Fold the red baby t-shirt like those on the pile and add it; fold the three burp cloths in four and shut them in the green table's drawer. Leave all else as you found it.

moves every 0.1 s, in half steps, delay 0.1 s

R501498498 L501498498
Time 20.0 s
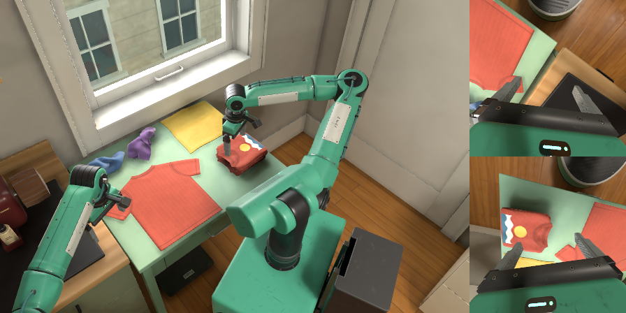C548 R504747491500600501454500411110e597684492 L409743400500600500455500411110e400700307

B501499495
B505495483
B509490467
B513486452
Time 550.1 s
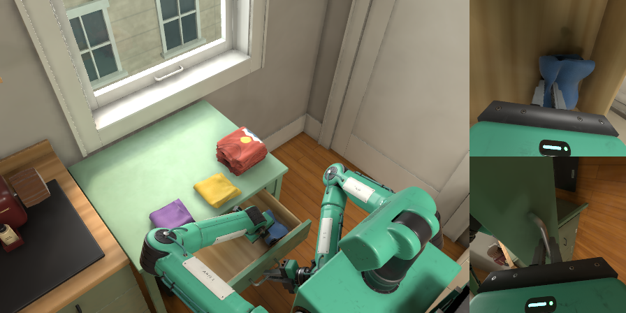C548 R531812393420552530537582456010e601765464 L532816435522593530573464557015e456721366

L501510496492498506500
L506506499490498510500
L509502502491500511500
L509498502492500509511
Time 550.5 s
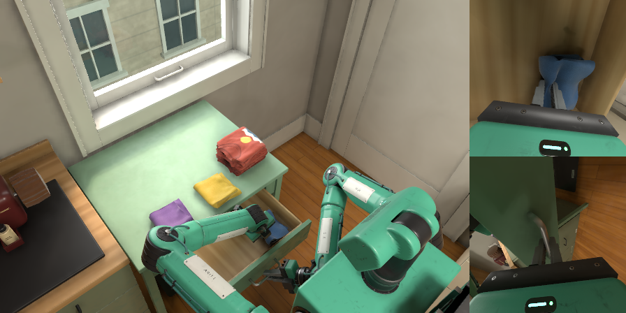C548 R531812393420552530537582456010e601765464 L533816436521594528573466559014e458720368

L506498499
L498498496497500503510
L491496492
L491496492500500500511
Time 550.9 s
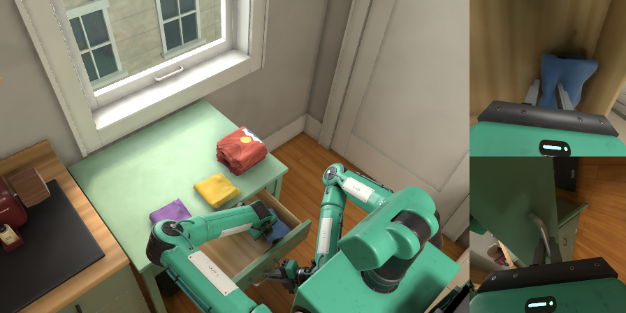C548 R531812393420552530537582456010e601765464 L533815436516596524575472560035e460719371

L492496491
L492494491
L495486493497500503500
L498478496496500505500e505478507
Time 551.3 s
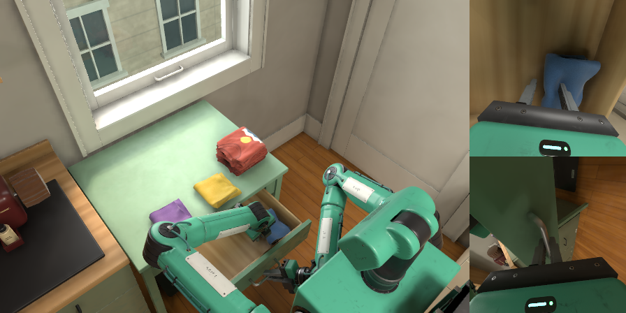C548 R531812393420552530537582456010e601765464 L531814434516596524575472560046e459718369

Re503496500 L500472497496500505500e506472508
L500468497496500505500
L499466494496500505500
L498462496496500505500
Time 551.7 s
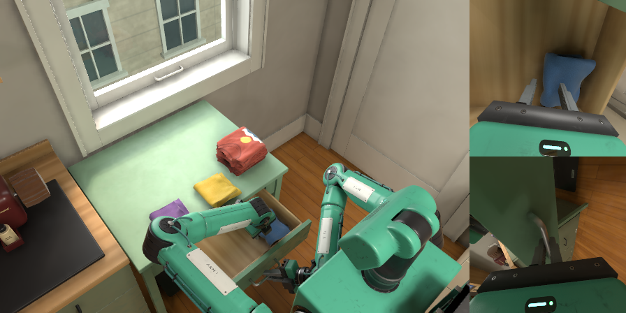C548 R531812393420552530537582456010e601765463 L531809434513597521576477561046e460712370

L497458495496500505500
L495454496496500505500
L493450496496500502500
L492448494494500501500
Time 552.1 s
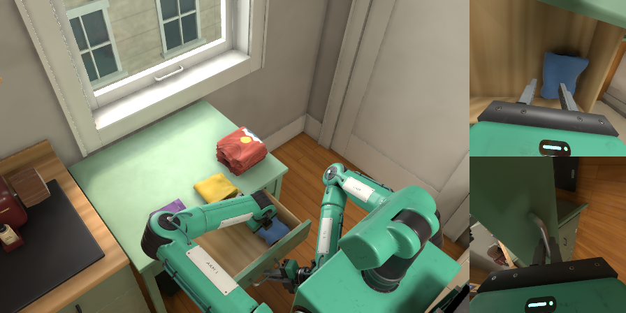C548 R531812393420552530537582456010e601765463 L530800433509598519576481562046e460706369

L491444492494500501500
L489444494494500501500
L493462496
Le503492500
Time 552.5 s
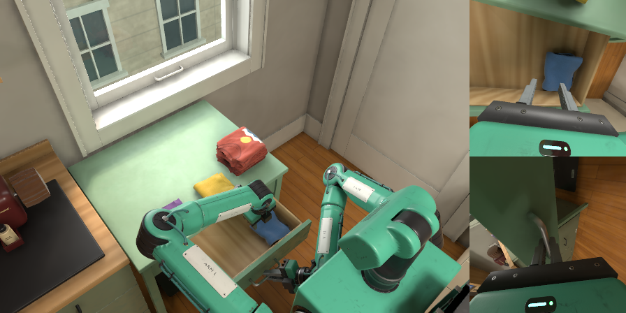C548 R531812393420552530537582456010e601765464 L527789432509598515576484563046e458700366

hold
hold
R503498497500500500500 L506522502
L512546507
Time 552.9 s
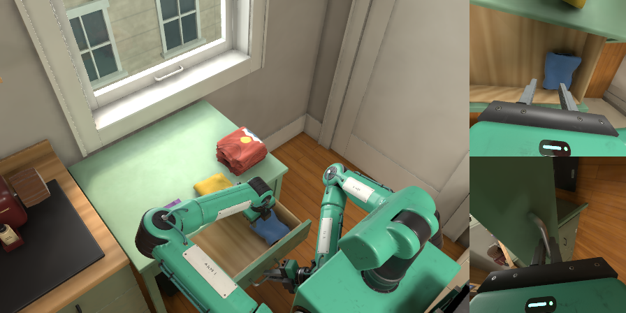C548 R531812393420552530537582456010e601765464 L527787432509599514576484563046e458698366

L515554507502500501500
L512548507
L511544506502500501500
L509542505502500501497
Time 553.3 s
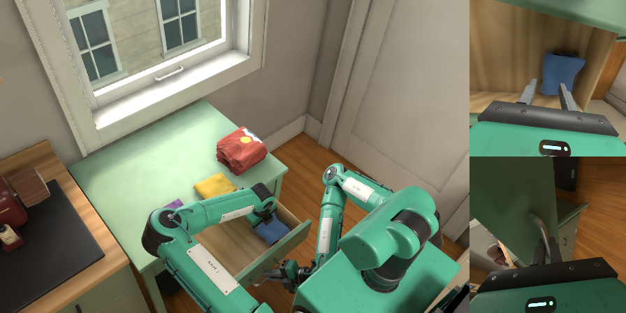C548 R531812393420552530537582456010e601765464 L530798434508599515576484563046e461705370

L507538504e514518514
L506534502e510518510
L503530503
L503528500
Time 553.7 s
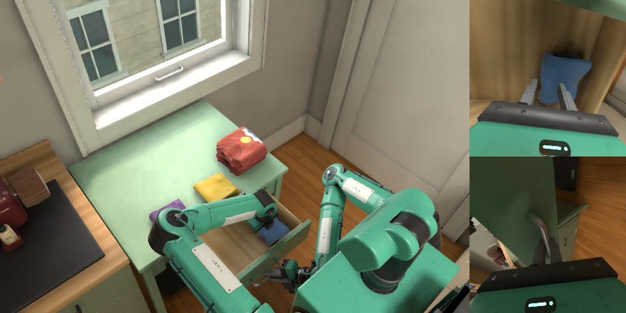C548 R531812393420552530537582456010e601766464 L531806435508599515577484562043e463710373

L503528500
L503524500
L501520498
L501520498
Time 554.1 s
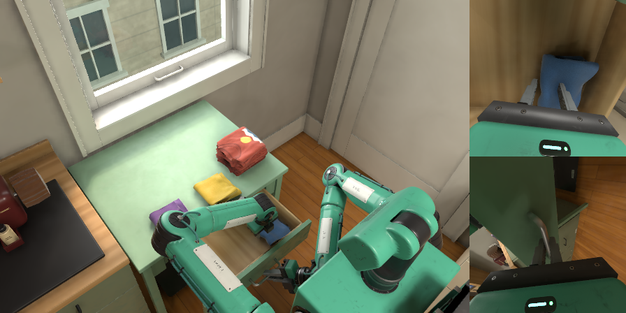C548 R531812393420552530537582456010e601765464 L532813436508599515577484562043e465714375

L501518498
L501514498500498500496
L503510500501500498500
L503508500501500498493
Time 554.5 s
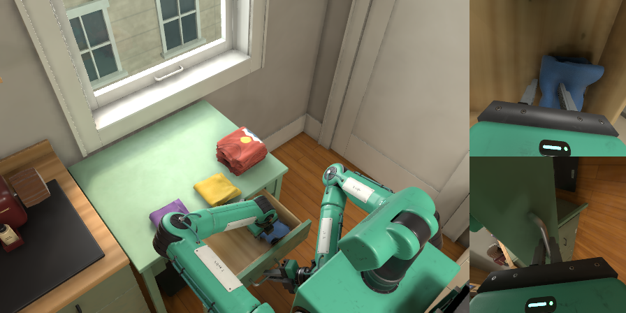C548 R531812393420552530537582456010e601765464 L532816436508598516576483563040e465716375

L503508500503500497500
L503508500503500497494
L504508501501500498500
L504508501501500498494
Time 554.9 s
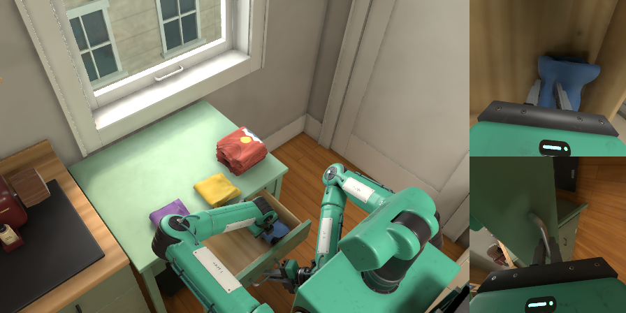C548 R531812393420552530537582456010e601765464 L533816437512598519576479562029e464717374

L504506501503500497500
L504508501503500497493
L506508502503500497500
L504506501503500497490
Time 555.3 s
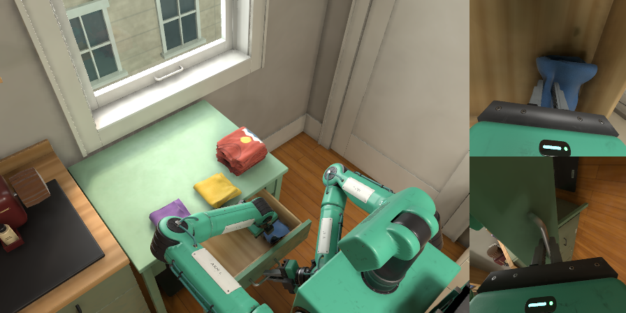C548 R531812393420552530537582456010e601765464 L534816438514597521575476561020e463718373

L506506502503500497490
L506508502503500497492
L504506501501500498492
L503506500500500500493
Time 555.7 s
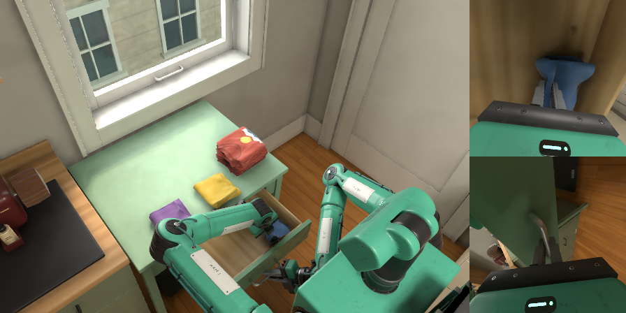C548 R531812393420552530537582456010e601765464 L534816438517596523575472560014e462719372

L501508498500500500493
L501508498500500500493
hold
hold
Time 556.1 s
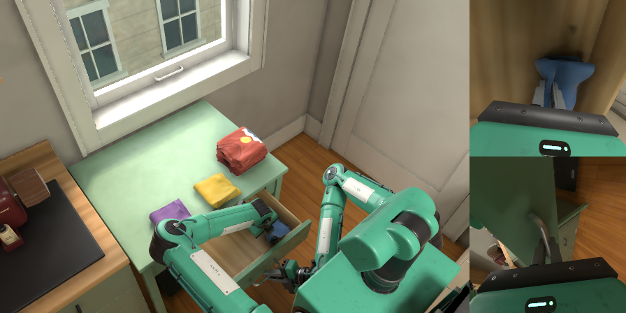C548 R531812393420552530537582456010e601765464 L535816438517596524575472560014e462720372

L503498500
L503490500
L503484500501500498500
L504478501e497486497
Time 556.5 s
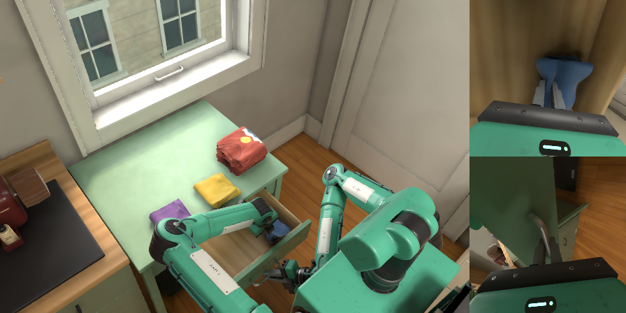C548 R531812393420552530537582456010e601766464 L535814439517596523575472560013e462719372

L506474499503500497500e498486499
L507472501504502495500e494488495
L506472502505502494500
L505468504505500494500
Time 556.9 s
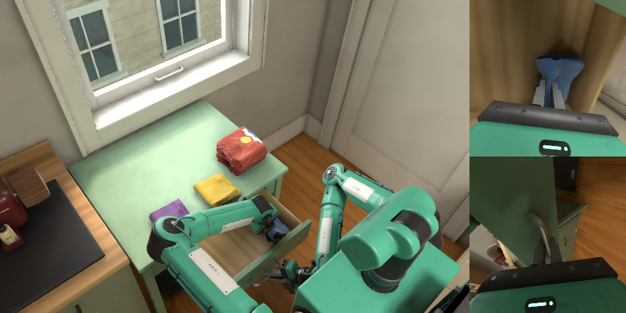C548 R531812393420552530537582456010e601765464 L536809439520595525574469559012e461716372

L506466505505500491500
L509466508507500488500
L511466509510502488500
L511466509511502486500
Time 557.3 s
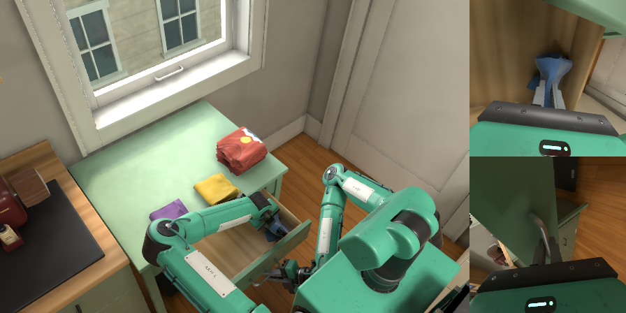C548 R531812393420552530537582456010e601765464 L537802441526592529572461558012e459714369

L509466508510500485500
L511468506510500485500
L511470506510502485500
L512470507511502486500e487504484
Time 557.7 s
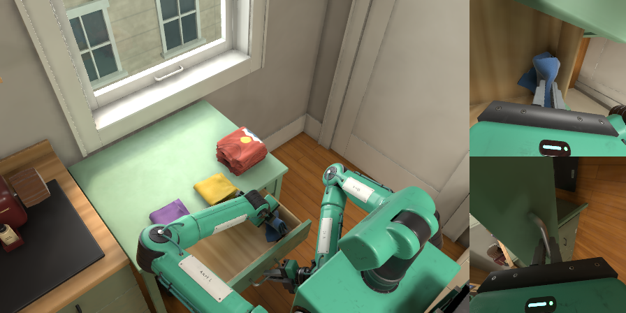C548 R531812393420552530537582456010e601765464 L539795443535586536568450554012e455715365

L509472508513500485500
L509472508511500483500
R503498497 L511474506511502483500
L509476505511502483500
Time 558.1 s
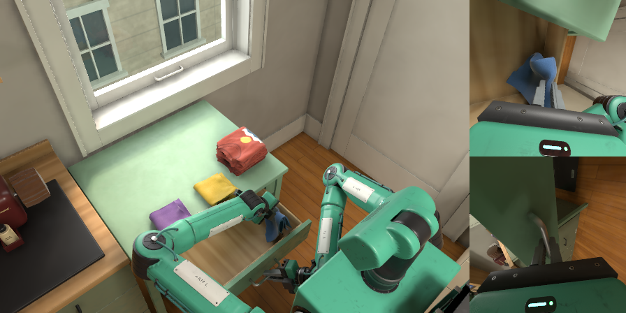C548 R531812393420552530537582456010e601765464 L541790445545579542562439549012e452717361

L506484502
hold
hold
hold
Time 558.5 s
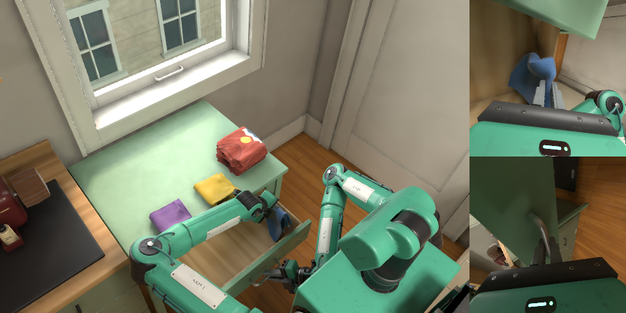C548 R531812393420552530537582456010e601765464 L542787446550574545558433546012e451719359

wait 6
L501492498
L501486498
L500486497
L500486497
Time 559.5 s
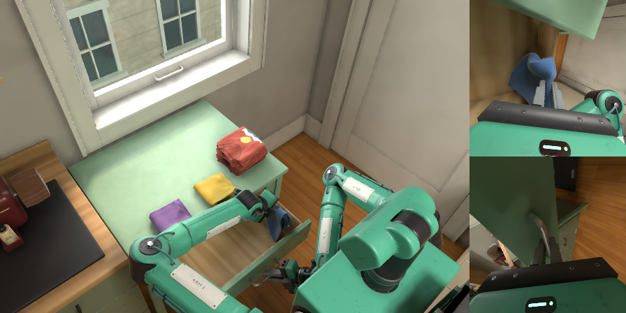C548 R531812393420552530537582456010e601765464 L542786446550575544559433546012e450718359

L500484497
L501484498
L501484498
L500486497
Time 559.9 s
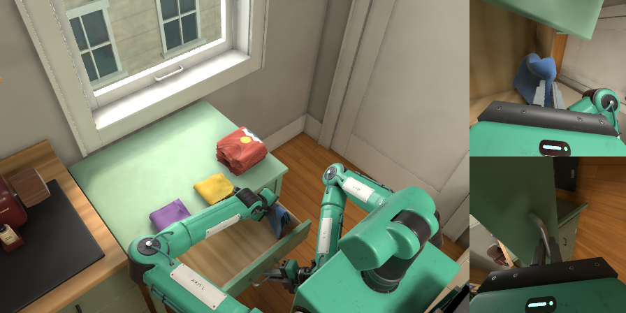C548 R531812393420552530537582456010e601765464 L541783445550575545558433546012e450717358

hold
L501496498
hold
hold
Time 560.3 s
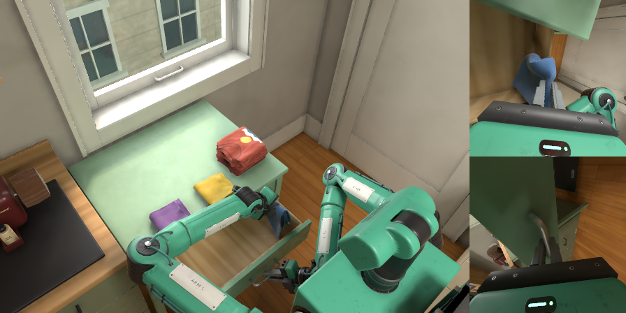C548 R531812393420552530537582456010e601765464 L541782445550574545558433546012e450716358

hold
hold
hold
hold
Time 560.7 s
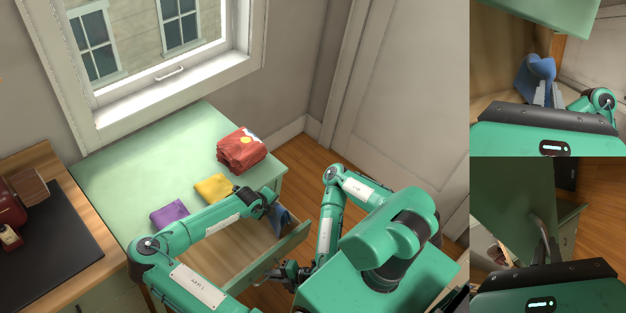C548 R531812393420552530537582456010e601765464 L541782445550575545559433546012e450716358

hold
hold
L494502492
L487504484e490500487
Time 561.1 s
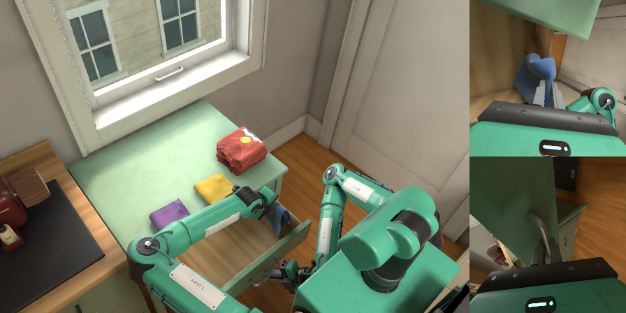C548 R531812393420552530537582456010e601765464 L541782445550575544559433546012e450716358

L484506482
L483504483
L478506482
L480506481
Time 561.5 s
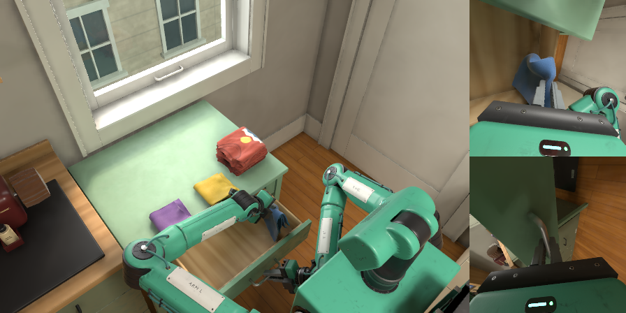C548 R531812393420552530537582456010e601765464 L538783442550575545559433546012e447716354

L480506481
L478506479503500500500
L475508477
L476508475e486502473
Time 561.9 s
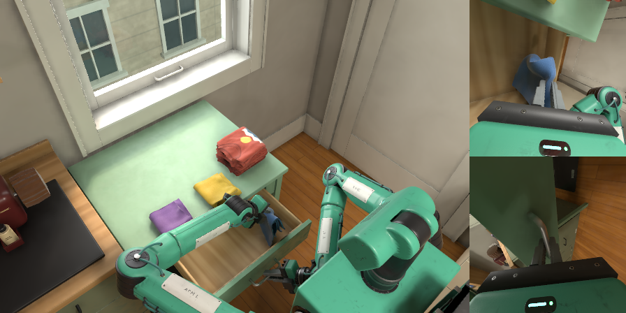C548 R531812393420552530537582456010e601765464 L533785438550574545558433546012e444717349

L475506477502500501500
L475504477
L475506474
L473508476
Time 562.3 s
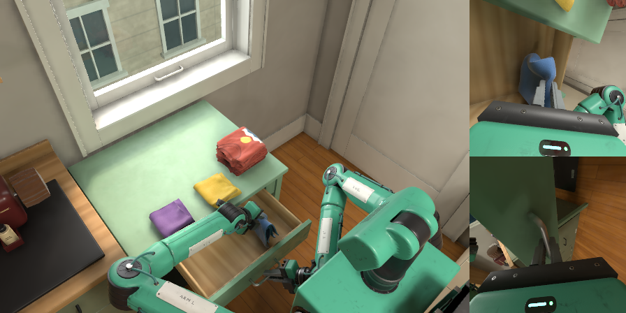C548 R531812393420552530537582456010e601765464 L527787433549574546559433545012e441717342

L475508477
L476508475
L475510474500500503500e489500470
L473510476e492496475
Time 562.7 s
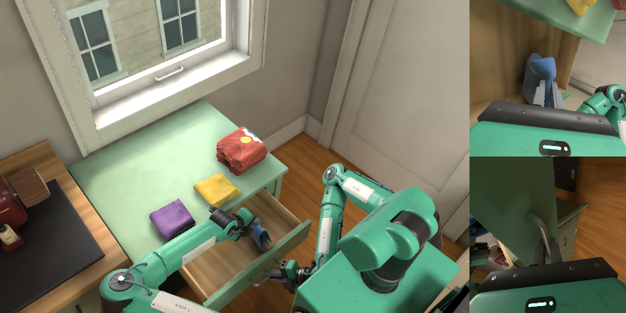C548 R531812393420552530537582456010e601765464 L522789429549574546559433545012e438719335

L472508477499500502500
L472510474
L473510473499500502500
L476510475497500503500
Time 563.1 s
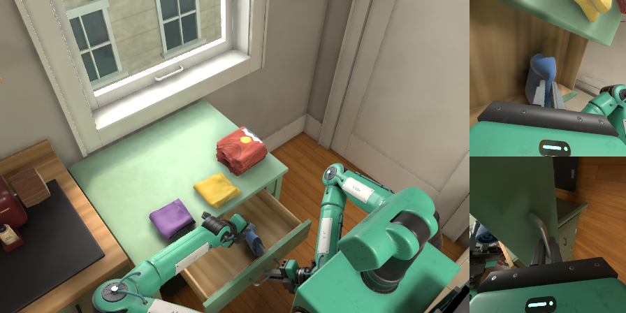C548 R531812393420552530537582456010e601765464 L515791424548575545560434546012e436718328

L486504486
hold
hold
hold
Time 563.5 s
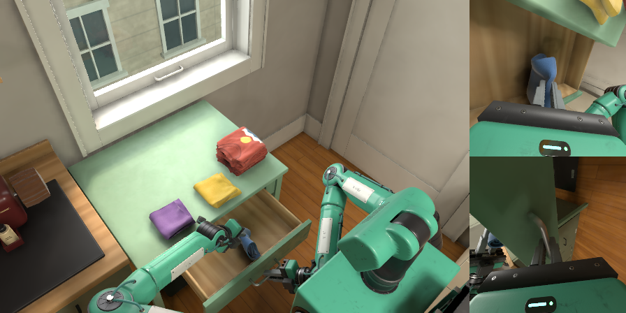C548 R531812393420552530537582456010e601765464 L511793420547576544561436547012e435719324

hold
hold
L503498500
hold
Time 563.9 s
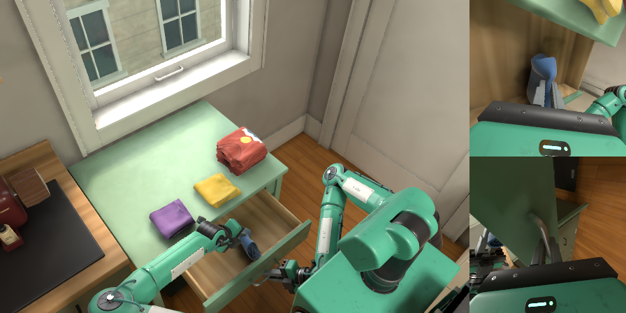C548 R531812393420552530537582456010e601765464 L511793420547577544561436547012e435719324

hold
hold
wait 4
L489504488
L477510478500500503500
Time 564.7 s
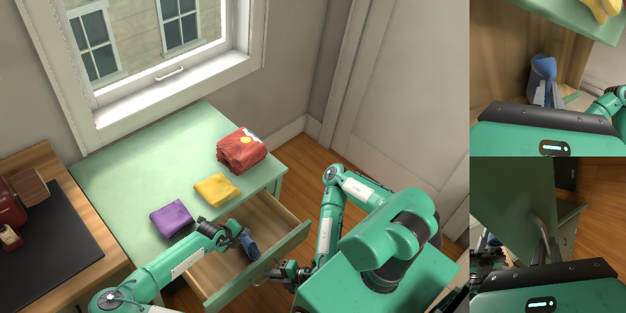C548 R531812393420552530537582456010e601765464 L511793420547577544561436547012e435719324

L472512474497500503500
L472512474497500503500
L473512473496500505500e495494475
L473514473496500505500
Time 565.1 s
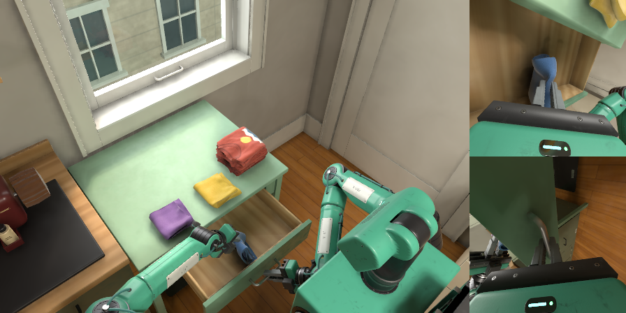C548 R531812393420552530537582456010e601765464 L505796415545578543562437548012e433720318

L475512477495500506500
L473514476494500508500
L472514474495500509500
L472516474495500509500
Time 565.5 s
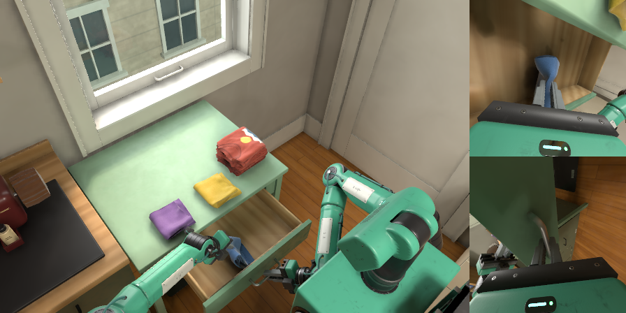C548 R531812393420552530537582456010e601765464 L499799410542581541564442550012e433719313

L473516476494498511500
L475516477493498512500
L475516477491500514500
L475516477490500512500e498488499
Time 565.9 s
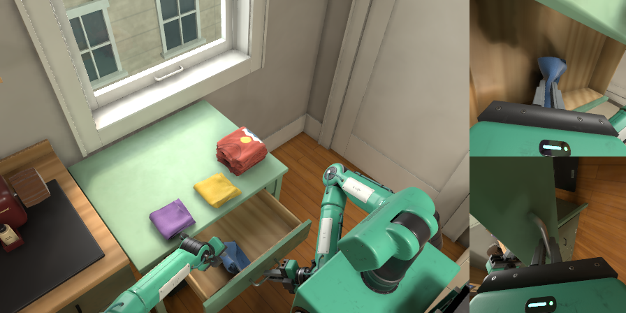C548 R531812393420552530537582456010e601765464 L493803405535586537568449553012e432718309

L477516478490498512500e499488504
L477516478490498512500e501492506
L478518479489500514500e499490507
L478518479487500515500
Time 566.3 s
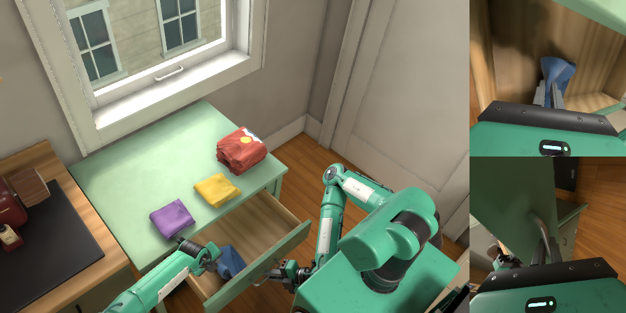C548 R531812393420552530537582456010e601765464 L487807400528591531571459557012e432716309

L481518482489498514500
L481516485490498512500
L486514486490500512500
L489510488491500511500
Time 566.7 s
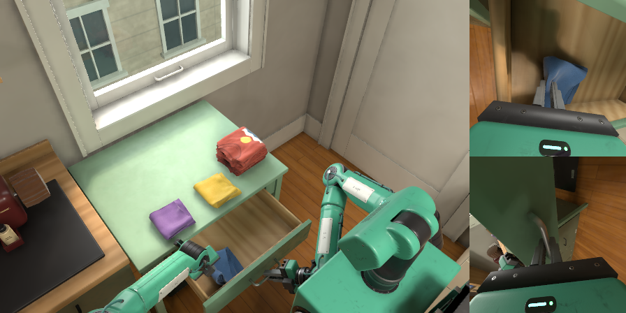C548 R531812393420552530537582456010e601765464 L483811396518595524574471560011e432715311

L491510492494498511500
L492510494495498509500
L495510493494500508500
L497508495495500506500
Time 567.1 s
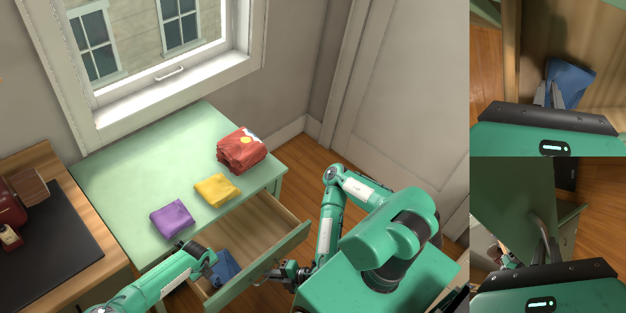C548 R531812393420552530537582456010e601765464 L480814394511598519576479562011e433715314

hold
L500500497
L501498498499500502500
L501498498
